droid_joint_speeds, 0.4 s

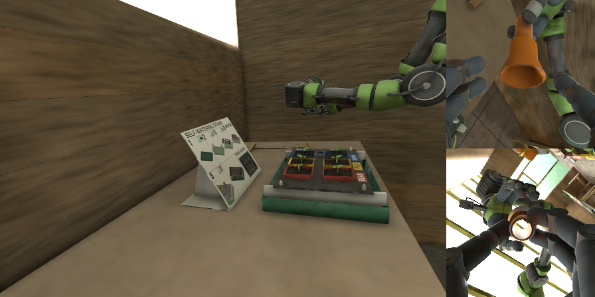R joints 29 18 66 113 -94 137, 548 -233 270, -4 100 -6, -73 -7 -68, 13, tips 0 -16 145, 12 14 146, -12 14 146. L joints -16 23 73 102 -95 80, 526 -151 289, -16 -88 -44, -40 -35 85, 63, tips 0 41 146, 12 -40 146, -12 -40 147. Torso joints 736. Base. Camera 484 957 356, 40 -89 -22, -92 -39 -9

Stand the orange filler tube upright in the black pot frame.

[0.00, 0.00, 0.00, 0.00, 0.00, 0.00, 1.00, 0.000, 0.000, 0.000, 0.000, 0.000, 0.000, 0.000, 0.000, 0.000, -0.06, 0.07, -0.14, -0.01, 0.04, -0.08, 0.50, 0.000, 0.000, 0.000, 0.000, 0.000, 0.000, 0.000, 0.000, 0.000, 0.000, 0.000, 0.000, 0.000]
